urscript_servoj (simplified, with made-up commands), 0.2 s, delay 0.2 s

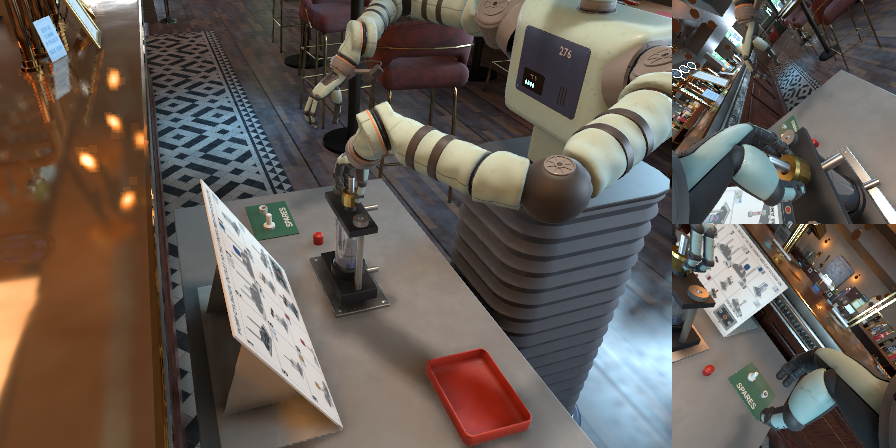R joints 52 83 -55 124 75 -67 72, 449 -279 263, 0 0 -100, 99 17 0, 38, tips 13 14 105, 20 65 105, 6 65 106. L joints 68 37 -63 90 102 -66 3, 479 -1 228, 0 0 -100, -25 97 0, 28, tips 12 -18 104, 20 -58 105, 5 -59 105. Torso joints 352. Base. Camera 783 818 750, -26 -78 -56, -95 31 1
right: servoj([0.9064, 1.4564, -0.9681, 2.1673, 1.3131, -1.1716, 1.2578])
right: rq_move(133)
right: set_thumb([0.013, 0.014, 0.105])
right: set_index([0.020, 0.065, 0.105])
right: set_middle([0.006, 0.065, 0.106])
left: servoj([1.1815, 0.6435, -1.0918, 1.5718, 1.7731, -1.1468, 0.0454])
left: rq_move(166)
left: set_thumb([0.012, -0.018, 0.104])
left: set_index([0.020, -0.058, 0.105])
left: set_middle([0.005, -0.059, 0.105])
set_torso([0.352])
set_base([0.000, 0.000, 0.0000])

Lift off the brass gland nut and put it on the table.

right: servoj([0.9063, 1.4569, -0.9681, 2.1682, 1.3126, -1.1718, 1.2586])
right: rq_move(132)
right: set_thumb([0.013, 0.013, 0.105])
right: set_index([0.020, 0.066, 0.105])
left: servoj([1.1995, 0.6532, -1.0863, 1.5809, 1.7935, -1.1628, 0.0592])
left: rq_move(213)
left: set_thumb([0.014, -0.039, 0.098])
left: set_index([0.018, -0.047, 0.102])
left: set_middle([0.005, -0.047, 0.101])
set_base([0.000, 0.000, -0.0001])
